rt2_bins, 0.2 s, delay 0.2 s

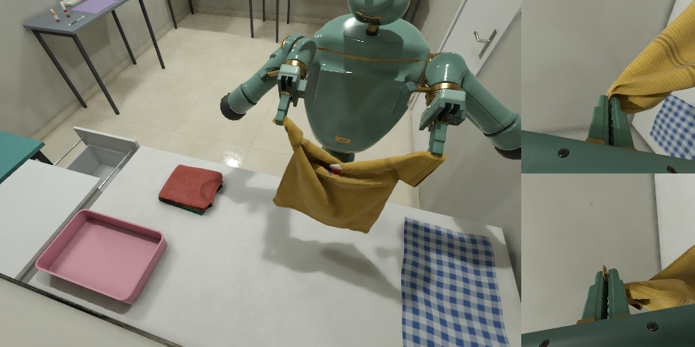R 485 -175 524, 93 2 -37, -37 -1 -93, 4. L 488 182 522, 92 1 -39, -39 0 -92, 2. Base. Camera 993 -38 964, -58 -23 -78, -32 95 -3

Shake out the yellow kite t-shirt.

0 147 129 150 128 128 128 254 147 127 150 128 128 128 255 128 128 128
